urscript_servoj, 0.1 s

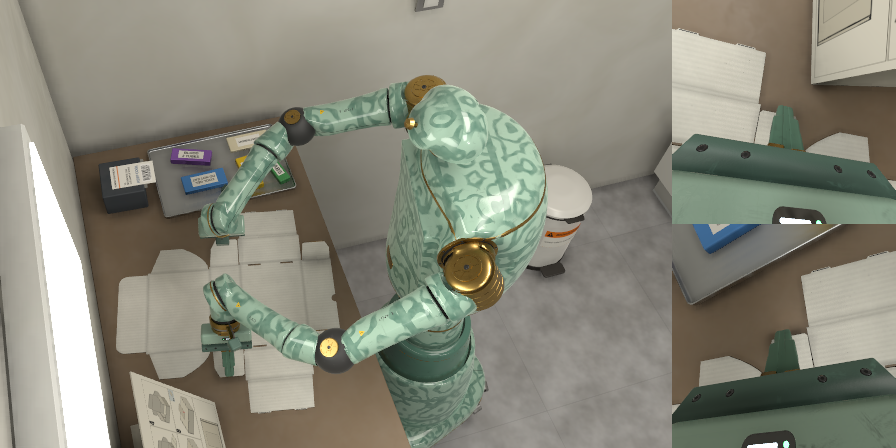R joints 80 10 -99 58 104 -113 0, 550 -169 48, 0 -44 -90, -100 1 0, 0. L joints 68 17 -76 63 90 -126 -2, 552 216 47, 1 44 -90, 100 -1 1, 0. Torso joints 383. Base. Camera 492 994 1705, -12 -57 -81, -99 13 5
servoj([1.3954, 0.1776, -1.7355, 1.0106, 1.8177, -1.9690, -0.0035]) # right
rq_move(255) # right
servoj([1.1883, 0.2955, -1.3253, 1.0998, 1.5728, -2.2000, -0.0430]) # left
rq_move(255) # left
set_torso([0.383])
set_base([0.000, 0.000, 0.0000])

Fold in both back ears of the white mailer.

servoj([1.3540, 0.2846, -1.6727, 1.0836, 1.7530, -1.8229, -0.1125]) # right
servoj([1.1432, 0.3646, -1.2593, 1.1181, 1.5365, -2.0460, -0.1868]) # left
rq_move(254) # left
set_base([0.000, 0.000, 0.0003])
